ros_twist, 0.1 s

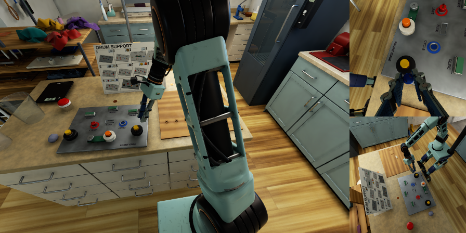R 464 208 113, -21 42 -89, 90 43 -1, 23. Base. Camera -2 123 611, 66 -10 -74, -15 -99 0

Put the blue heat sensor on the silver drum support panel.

twist: {linear: {x: 0.075, y: 0.165, z: -0.020}, angular: {x: -0.03, y: 0.02, z: 0.71}}
gripper: {position: 0.017}
cmd_vel: {linear: {x: 0.000, y: 0.000}, angular: {z: 0.00}}
